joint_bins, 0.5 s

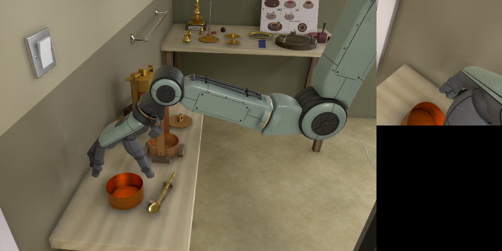R joints -25 6 101 -3 -71 5, 562 233 97, -2 -1 -100, 94 34 -3, 115, tips 19 -13 148, 27 125 149, 5 126 150, -16 126 145. Torso joints 755. Camera 161 703 600, 36 -77 -52, -90 -43 1

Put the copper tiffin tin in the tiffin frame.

128 128 123 128 134 128 255 128 128 128 128 128 128 128 128 128 128 128 128 128
